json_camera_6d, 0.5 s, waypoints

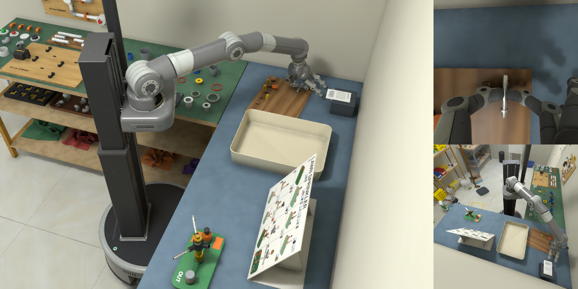R 434 -297 2251, 20 56 80, 87 27 -41, 3, tips 0 -15 158, 30 121 160, 0 10 160, -30 122 159. Base. Camera 1413, 0 -70 -71
{"arm": {"position": [0.434, -0.297, 2.251], "rotation": [0.447, -0.781, 0.435, 0.871, 0.270, -0.411], "gripper": 0.003, "thumb": [0.000, -0.015, 0.158], "index": [0.030, 0.121, 0.160], "middle": [0.000, 0.010, 0.160], "ring": [-0.030, 0.122, 0.159]}, "base": [0.000, 0.000, 0.000]}

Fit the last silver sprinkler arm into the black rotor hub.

{"arm": {"position": [0.435, -0.318, 2.231], "rotation": [0.448, -0.781, 0.435, 0.871, 0.270, -0.411], "gripper": 0.000, "thumb": [0.000, -0.010, 0.155], "index": [0.030, 0.106, 0.170], "middle": [0.000, 0.002, 0.156], "ring": [-0.030, 0.107, 0.169]}, "base": [0.000, 0.000, 0.000]}
